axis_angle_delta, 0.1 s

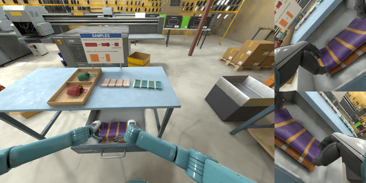R 432 39 757, 0 0 -100, 100 3 0, 46, tips 15 16 125, 21 77 125, 4 77 126. L 426 252 757, 0 0 -100, -100 -2 0, 46, tips 15 -16 125, 21 -77 125, 4 -77 125. Base. Head 0 42. Camera 147 0 1382, 74 0 -67, 0 -100 0

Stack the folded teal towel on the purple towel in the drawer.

right position: 0.5 -0.3 3.3; rotation: 0.00 0.00 -1.00 0.5; gripper: 4.6; thumb: 0.0 0.0 0.0; index: 0.0 0.1 0.0; middle: 0.0 0.0 0.0
left position: 0.6 -0.4 3.3; rotation: 0.00 -1.00 0.00 0.5; gripper: 4.6; thumb: 0.0 0.0 0.0; index: 0.0 0.0 0.0; middle: 0.0 0.0 0.0
base: 0.0 0.0 0.0
head: 0.1 -0.1
